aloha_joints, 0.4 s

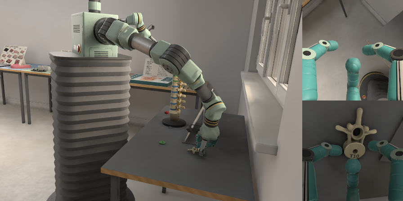R joints 58 69 -104 70 125 -48 -31, 396 -523 15, 9 21 -97, 85 50 18, 45, tips 0 -30 138, 36 21 147, 18 -10 95. L joints 99 60 -81 122 103 -112 -141, 532 321 436, 58 15 -80, 48 -85 19, 43, tips 0 29 138, 34 -20 147, 18 11 95. Torso joints 446. Base. Camera -354 -1344 523, 47 85 -25, 88 -47 5
[1.719, 1.051, -1.416, 2.137, 1.804, -1.959, -2.454, 0.30, 0.000, 0.029, 0.138, 0.034, -0.020, 0.147, 0.018, 0.011, 0.095, 1.017, 1.199, -1.812, 1.225, 2.177, -0.836, -0.533, 0.32, 0.000, -0.030, 0.138, 0.036, 0.021, 0.147, 0.018, -0.010, 0.095, 0.446, 0.000, 0.000, 0.000]

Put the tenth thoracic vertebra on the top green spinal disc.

[1.719, 1.050, -1.416, 2.136, 1.803, -1.959, -2.455, 0.30, 0.000, 0.029, 0.138, 0.034, -0.020, 0.147, 0.017, 0.011, 0.095, 1.005, 1.190, -1.806, 1.210, 2.185, -0.832, -0.545, 0.32, 0.000, -0.029, 0.136, 0.036, 0.021, 0.147, 0.018, -0.010, 0.095, 0.446, 0.000, 0.000, 0.000]
